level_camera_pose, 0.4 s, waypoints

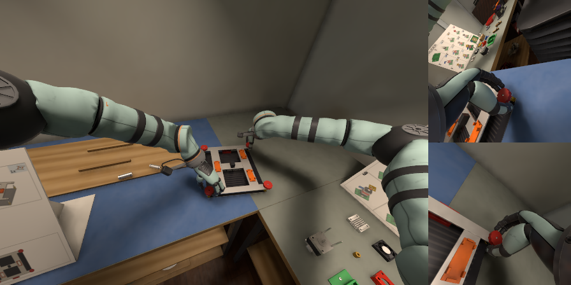R 180 436 483, 0 100 0, 12 0 99, 35, tips 13 15 105, 20 62 106, 5 63 106. L 1 435 250, 0 100 0, -92 0 40, 36, tips 13 -15 105, 20 -63 106, 5 -64 105. Base. Head -12 30. Camera 482, 3 67 75, 100 -4 0
R545609371500600500512500599035t500500500i500500500m500500500 L500609312500600500408500540036t500500500i500500500m500500500 B500500500 E500500

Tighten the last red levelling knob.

R545609371500600500512500599010t500516497i499488499m500489498 L500609312500600500408500540024t500494500i500506500m500507500
